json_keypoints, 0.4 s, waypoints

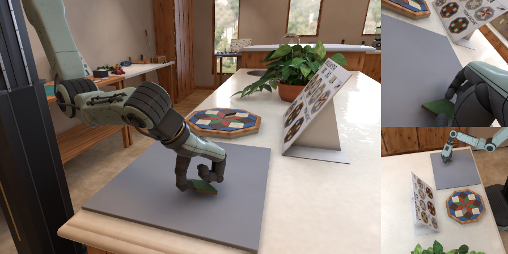R 603 -206 940, 0 0 -100, 77 63 0, 18, tips 22 30 129, 23 82 130, 8 52 82, -13 49 74. Base. Camera 692 -722 1297, -20 91 -36, 98 20 -3
{"arm": {"points": [603.5, -205.7, 1059.6, 588.5, -218.2, 939.6, 618.0, -194.1, 939.5], "thumb": [22.4, 29.8, 128.9], "index": [22.9, 81.8, 130.5], "middle": [8.0, 52.3, 82.1], "ring": [-13.2, 48.6, 73.5]}, "base": [0.0, 0.0, 0.000]}

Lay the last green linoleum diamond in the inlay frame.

{"arm": {"points": [607.1, -153.6, 1085.8, 596.3, -159.6, 965.9, 617.3, -148.6, 965.8], "thumb": [23.2, 35.3, 126.9], "index": [24.0, 76.5, 127.8], "middle": [8.0, 52.4, 76.8], "ring": [-13.2, 49.6, 69.6]}}
